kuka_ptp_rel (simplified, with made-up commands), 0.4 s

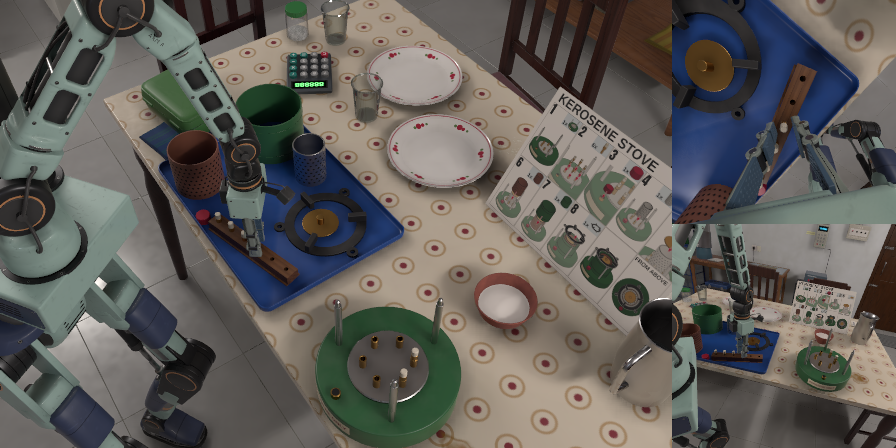R joints -51 35 -3 128 6 17 24, 280 278 816, 0 1 -100, 31 -95 0, 28. Torso joints 370. Base. Camera 803 -515 1958, -26 60 -76, 93 38 -2

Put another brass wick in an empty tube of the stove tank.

PTP_REL {A1 -0.02, A2 0.25, A3 0.01, A4 -0.12, A5 0.03, A6 -0.08, A7 0.03}
GRIP(6.4)
